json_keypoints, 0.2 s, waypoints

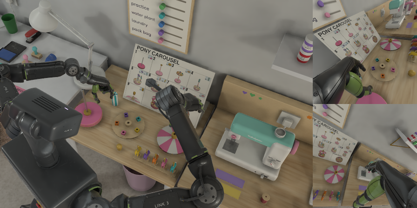R 484 -129 360, 0 0 -100, 100 0 0, 96, tips 15 -12 123, 21 106 124, 4 106 125, -13 107 122, -28 104 102. L 440 309 98, -11 -34 -93, -96 29 1, 32, tips 15 -14 124, 15 -79 125, 6 -44 74, -10 -40 66, -22 -40 59. Base. Camera -104 -564 1329, 45 43 -78, 72 -69 3
{"right": {"points": [484.1, -129.1, 480.4, 425.8, -129.3, 360.5, 541.8, -129.4, 360.3], "thumb": [14.9, -12.0, 123.1], "index": [21.1, 105.6, 124.2], "middle": [3.9, 106.3, 125.3], "ring": [-12.5, 106.7, 121.6], "little": [-28.2, 104.4, 102.2]}, "left": {"points": [453.2, 349.5, 209.6, 415.1, 316.4, 97.7, 464.6, 301.1, 97.3], "thumb": [15.1, -14.4, 124.1], "index": [15.2, -78.6, 125.2], "middle": [6.4, -43.8, 74.0], "ring": [-10.2, -39.9, 65.9], "little": [-21.8, -39.6, 59.1]}, "base": [0.0, 0.0, 0.000]}

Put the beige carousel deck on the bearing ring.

{"right": {"points": [483.8, -129.2, 480.6, 425.6, -129.2, 360.7, 541.6, -129.3, 360.5]}, "left": {"points": [447.7, 309.7, 199.2, 415.2, 269.8, 87.8, 466.4, 262.9, 87.3], "thumb": [14.6, -13.7, 124.1], "index": [15.5, -79.0, 125.2], "middle": [6.4, -43.5, 73.6], "ring": [-10.3, -39.9, 65.6], "little": [-21.5, -39.6, 59.2]}, "base": [0.2, -0.1, 0.000]}
